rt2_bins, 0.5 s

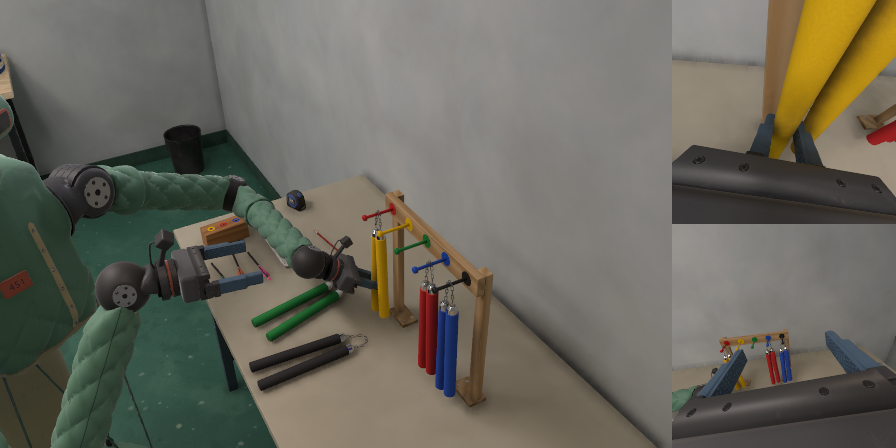R 758 39 603, 65 76 -7, 76 -64 13, 110. L 737 580 145, 68 54 -50, 61 -79 -1, 27. Camera 1360 -663 1288, -42 71 -56, 88 48 -6

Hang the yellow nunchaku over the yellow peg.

0 128 128 128 128 128 128 0 94 105 177 86 161 130 220
